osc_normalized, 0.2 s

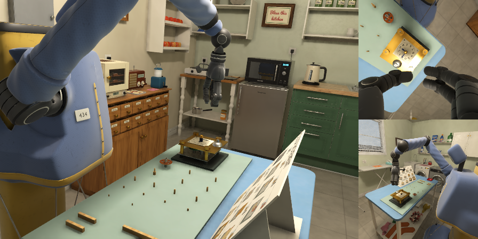R 576 223 229, -5 8 -100, -43 90 9, 22, tips 0 -23 159, 15 21 160, -15 21 160. Base. Camera 781 -928 472, -27 93 -26, 95 30 8

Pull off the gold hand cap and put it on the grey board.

[0.039, -0.103, -0.041, -0.063, -0.024, -0.148, 0.72, 0.000, 0.000, 0.000, 0.000, 0.000, 0.000, 0.000, 0.000, 0.000, 0.000, 0.000, 0.000]
